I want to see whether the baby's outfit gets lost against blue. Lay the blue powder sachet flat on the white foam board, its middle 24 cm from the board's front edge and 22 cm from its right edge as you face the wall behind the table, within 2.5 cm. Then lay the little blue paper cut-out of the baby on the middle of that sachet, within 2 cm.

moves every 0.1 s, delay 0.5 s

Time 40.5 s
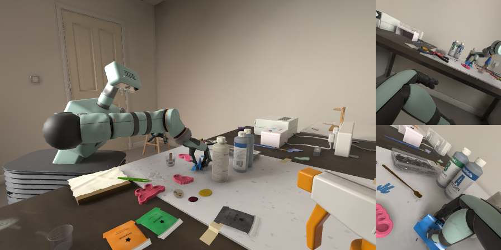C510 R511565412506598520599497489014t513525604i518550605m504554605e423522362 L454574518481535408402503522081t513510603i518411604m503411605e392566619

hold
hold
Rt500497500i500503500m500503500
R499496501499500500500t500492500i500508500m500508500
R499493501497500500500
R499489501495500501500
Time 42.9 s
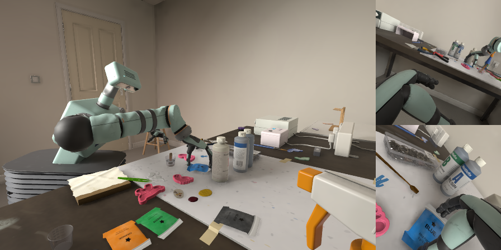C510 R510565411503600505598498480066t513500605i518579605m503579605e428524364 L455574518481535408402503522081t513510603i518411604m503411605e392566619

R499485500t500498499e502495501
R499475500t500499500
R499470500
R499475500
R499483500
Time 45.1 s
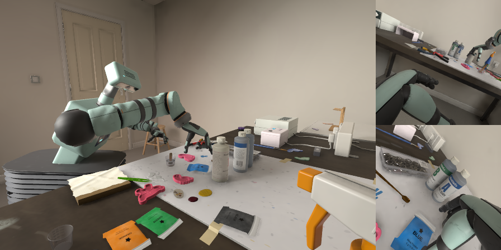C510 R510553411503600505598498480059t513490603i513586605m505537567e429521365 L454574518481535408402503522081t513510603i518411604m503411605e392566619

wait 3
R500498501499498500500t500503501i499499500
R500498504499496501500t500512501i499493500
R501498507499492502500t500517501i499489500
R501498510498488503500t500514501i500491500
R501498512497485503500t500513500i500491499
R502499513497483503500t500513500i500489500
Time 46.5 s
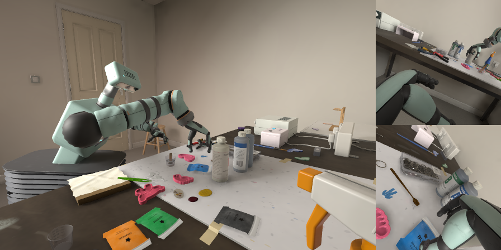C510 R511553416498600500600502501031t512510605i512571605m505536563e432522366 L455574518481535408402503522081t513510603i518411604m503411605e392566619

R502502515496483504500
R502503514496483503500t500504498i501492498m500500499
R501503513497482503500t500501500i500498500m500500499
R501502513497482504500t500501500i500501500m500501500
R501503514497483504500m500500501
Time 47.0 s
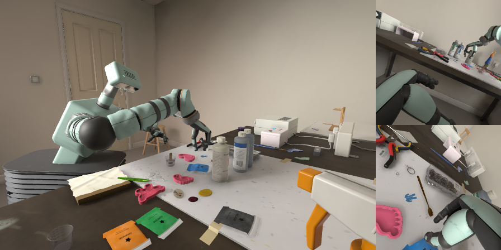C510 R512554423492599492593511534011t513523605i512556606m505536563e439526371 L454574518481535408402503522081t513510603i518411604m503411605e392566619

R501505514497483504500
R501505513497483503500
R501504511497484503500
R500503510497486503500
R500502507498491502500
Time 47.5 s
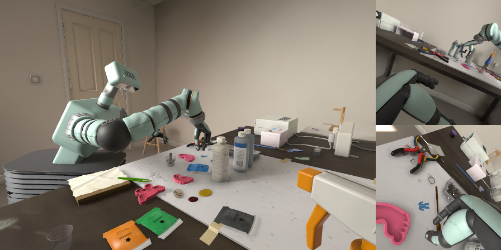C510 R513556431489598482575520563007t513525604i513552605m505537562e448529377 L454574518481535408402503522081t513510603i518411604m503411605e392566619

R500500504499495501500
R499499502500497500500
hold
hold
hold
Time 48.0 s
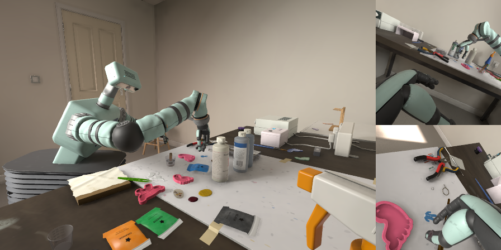C510 R514559437489596474554528580007t513525604i513553605m505536563e455531384 L455574518481535408402503522081t513510603i518411604m503411605e392566619

hold
R499498499
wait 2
R499502500
R500506500
R500509501
R500511501
R499509501
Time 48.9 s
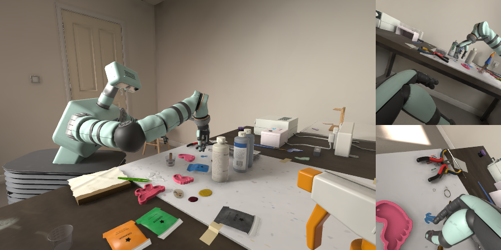C510 R515559438490596472549529582007t513525604i513553605m505536563e456532385 L454574518481535408402503522081t513510603i518411604m503411605e392566619

R499505502
R498502506
R496500510
R493500516
R491499520i499503501
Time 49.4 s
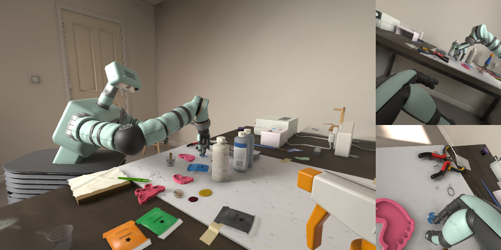C510 R515564438489596472549529582007t513525604i513553605m505536563e456534385 L455574518481535408402503522081t513510603i518411604m503411605e392566619

R486499522i499505501
R482499522
R479499521i499505501
R477500519i499505501
R475500517
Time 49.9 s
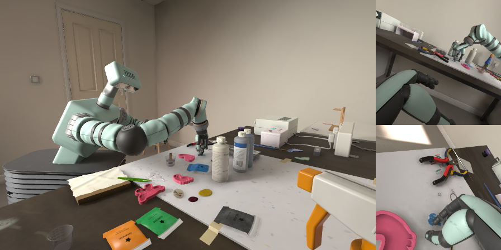C510 R513566444490596472549529582006t513525604i513550604m505536563e457535387 L454574518481535408402503522081t513510603i518411604m503411605e392566619

R474500515i499505501
R474500515i499505501
R475500515i499506501
R477500516
R478500516
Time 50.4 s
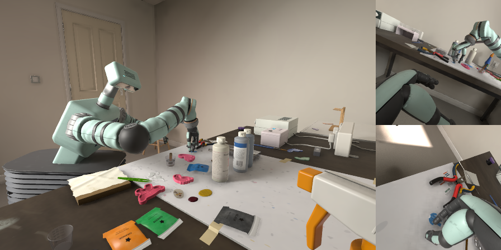C510 R503565455490596472550529582007t513525604i513552605m505536563e458534388 L454574518481535408402503522081t513510603i518411604m503411605e392566619

R482500515
R487500512i499505501
R492500508i499505502
R495500506
hold
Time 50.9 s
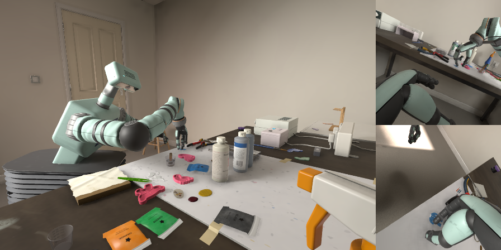C510 R490565464490596472550529582007t513525604i513554605m505536563e458532389 L454574518481535408402503522081t513510603i518411604m503411605e392566619

hold
hold
R497501500
R497501501i500506500
R497501502
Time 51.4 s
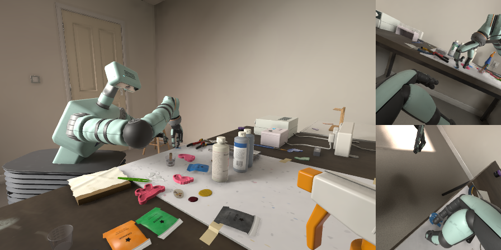C510 R485565469490596472550529582007t513525604i513553606m505536563e460531392 L454574518481535408402503522081t513510603i518411604m503411605e392566619

R497501502
R497498501
R498496501498500501500
R498494503495500501500
R498492507492499502500i499501500
R498492511488497503500i500497500
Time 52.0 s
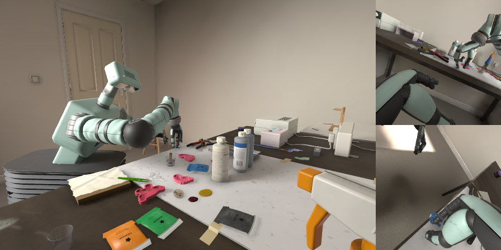C510 R485565469490596473550529582007t513525604i513553605m505536563e460531392 L454574518481535408402503522081t513510603i518411604m503411605e392566619

R498494514485496504500i500496499
R497498514483496504500
R496500512483496504500i500498500
R495503509483496504500i500499500
R494506506483496504500
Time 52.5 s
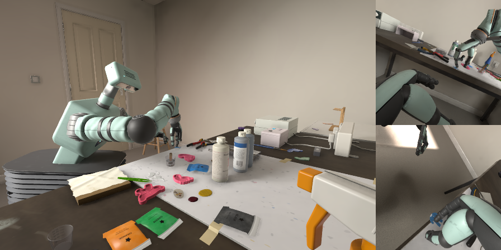C510 R484563471488593466548536580010t513525604i513558606m505536563e463528397 L455574518481535408402503522081t513510603i518411604m503411605e392566619

R495508505484496503500
R497509503485497503500
R500509499488498503500
R504507495492498502500
R506503493
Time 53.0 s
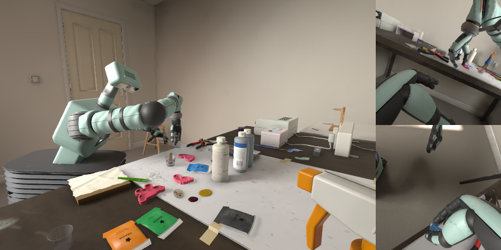C510 R483563477485576437538563567008t513525604i513554605m505536563e468518416 L454574518481535408402503522081t513510603i518411604m503411605e392566619

R506500493t500502500i500498500
R504499494500500500500m500500499
Rt501505499i501495499m500500498
R500499498t500501500i500499500m500500499
Rt500503499i500497499
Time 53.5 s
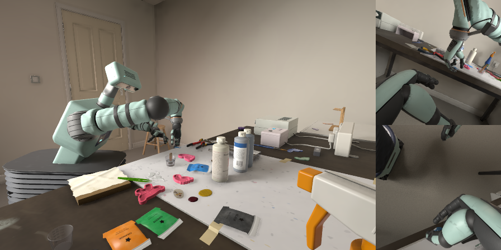C510 R483567477485557419531580551008t513525604i513554605m505536563e469515429 L454574519481535408402503522081t513510603i518411604m503411605e392566619

R500498499t500500501i500500501m500500501
Rt500503501i500497501
Ri500497501
R499498499t500505500i501494500
Rt500506499i501493499
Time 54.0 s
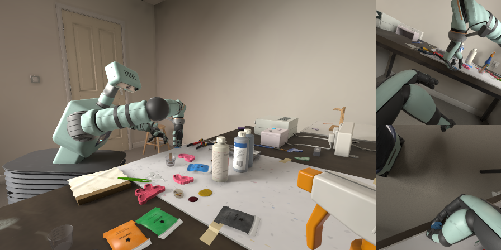C510 R485568475485556419531581550003t513528604i513550605m505536561e470516428 L454574518481535408402503522081t513510603i518411604m503411605e392566619

Rt500506500
R499498499t500504499i501495499
Rt500506498i501493498m500500498
R499498499t500507497i501491497m500500497
R500497499
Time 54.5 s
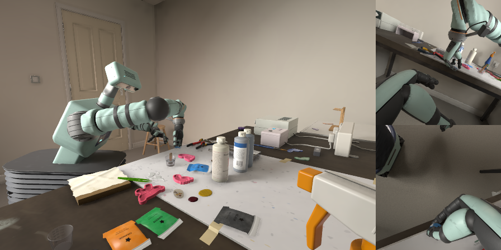C510 R485568475485556419531581550000t513531605i513547606m505536562e469516428 L454574518481535408402503522081t513510603i518411604m503411605e392566619

Rm500500497
R499498499t500508498
Rm500500497
R499498499
R499494498
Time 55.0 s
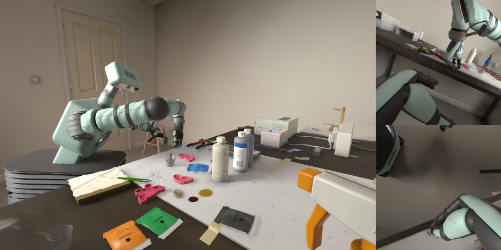C510 R485567475485556419531581550000t513533605i514543606m505536561e469516428 L454574518481535408402503522081t513510603i518411604m503411605e392566619

R500490498
R501484497t500507498i501493498
R502479497t500506498i501494498
R501482497
R500487498i501494498m500500501
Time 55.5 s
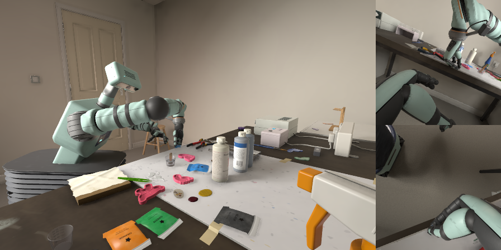C510 R485567475485556419531581550000t513533605i514544606m505537557e469515428 L454574518481535408402503522081t513510603i518411604m503411605e392566619

R500493499
hold
hold
R502497493502502500500e502508494
R505495485504504499500
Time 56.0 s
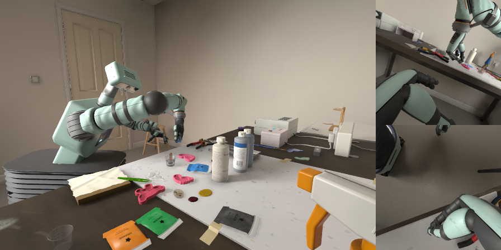C510 R486559474485556419531581550000t513533605i514543605m505536556e468510427 L454574518481535408402503522081t513510603i518411604m503411605e392566619

R508495473507508499500t501508498
R512494465509511498500i501495498
R515493460510512498500t501509498
R515494457511513498500i501494498
R515495457511513498500t501510498i501494498
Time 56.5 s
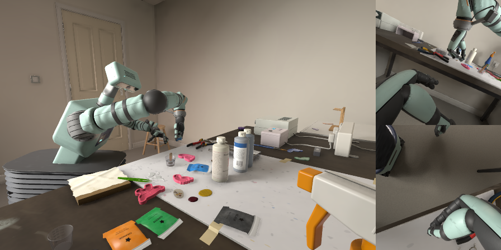C510 R487557473484557420531580551000t512532605i514542605m505536557e468510426 L454574519481534408402503522081t513510603i518411604m503411605e392566619

R516496457511513498500i501493498
R516497457511513498500t501510497i501492497m500500499
R515499457511513498500t501510497
R515500457511514498500
R514501457511513498500
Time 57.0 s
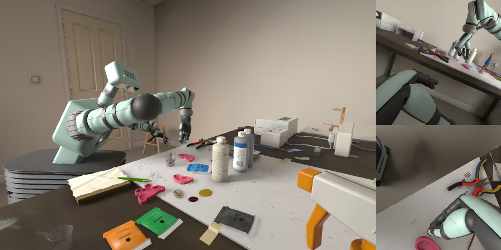C510 R494555455471571436545570556000t512533606i514542605m505536557e463513404 L455574518481535408402503522081t513510603i518411604m503411605e392566619

R514503458510513497500
R513505461510512497500
R510507471508509498500
R506508481505506499500t501509497
R502509491t501506498i501494498m500500501
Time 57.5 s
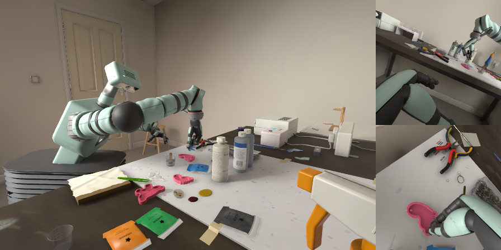C510 R503555432460583462562555556000t512534606i514543606m505536556e453518385 L454574518481535408402503522081t513510603i518411604m503411605e392566619

R500507497500501500500t501503498i501498499m500500504
R499504500t501495499i499506500m500500505
Rt501490499i499513500m500500505
Rt501490499i498512499
Rt500494500i499507500
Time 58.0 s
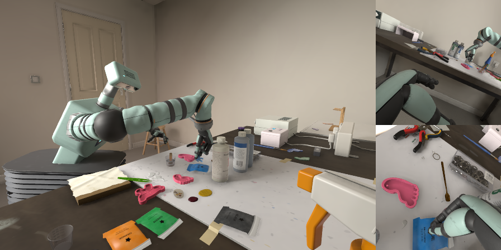C510 R509560414458589485574544551000t512534606i514543606m505536556e446522377 L454574518481535408402503522081t513510603i518411604m503411605e392566619

Rt500498500i500501500
hold
Ri500499500
hold
hold
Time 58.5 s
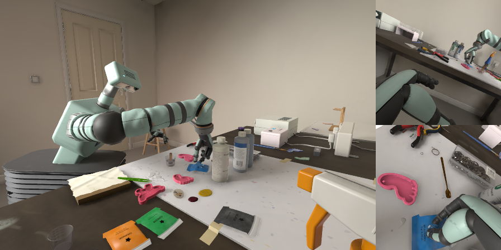C510 R509562414457589485574544551005t513526604i513553605m505536562e446523376 L455574518481535408402503522081t513510603i518411604m503411605e392566619

hold
R499498501
R499498503
R500498506
R500497508
R500493509
R499488510
R497480512500499499500
R495473513500498499500
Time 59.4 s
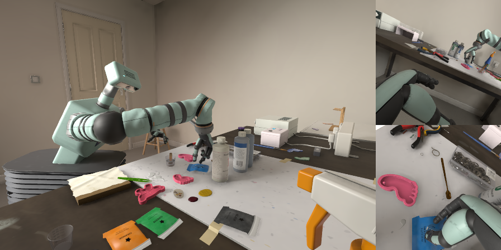C510 R509562415457589485574544551008t513524604i513554605m505536562e446523376 L454574518481535408402503522081t513510603i518411604m503411605e392566619

R491466514500496498500
R487462514500494497500
R485461514501493497500
R485463514501493497500
R489472510500495498500
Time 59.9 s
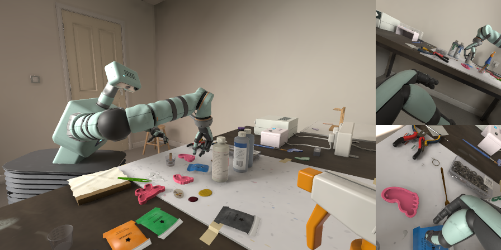C510 R509556420458590484574543552008t513524604i513554605m505536562e448521379 L455574518481535408402503522081t513510603i518411604m503411605e392566619

R492481506500497499500
R496490503
hold
hold
hold
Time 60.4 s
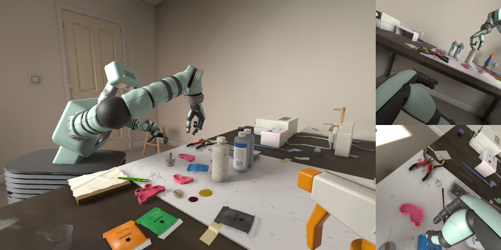C510 R503537428465592480570539560008t513524604i513554605m505536562e447513380 L454574518481535408402503522081t513510603i518411604m503411605e392566619

hold
hold
hold
hold
hold
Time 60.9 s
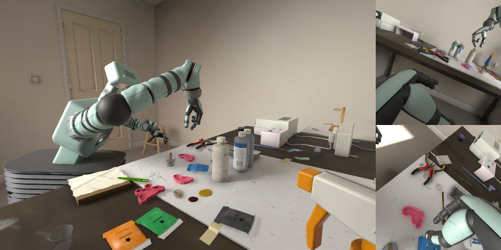C510 R502533429466592480569539561008t513524604i513554605m505536562e447511381 L455574518481535408402503522081t513510603i518411604m503411605e392566619

hold
hold
hold
hold
